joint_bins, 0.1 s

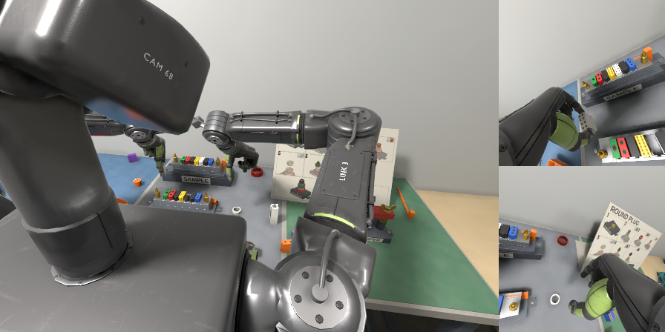R joints 108 21 -101 103 69 -93 115, 511 -59 1051, 5 7 -100, 84 -54 0, 31, tips 15 15 124, 14 79 125, 7 43 74, -10 40 66, -21 39 59. L joints 113 44 -115 103 66 -68 81, 559 221 1024, 1 0 -100, -96 -27 -1, 19, tips 15 -23 124, 15 -70 125, 7 -45 63, -10 -42 56, -22 -41 51. Torso joints 432. Base. Camera -110 -164 1463, 85 10 -52, 13 -99 2

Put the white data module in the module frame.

130 140 126 132 130 123 140 84 128 128 128 128 128 128 128 128 128 128 128 128 128 128 128 126 122 129 135 125 129 131 11 128 128 128 128 128 128 128 128 128 128 128 128 128 128 128 128 128 128 128
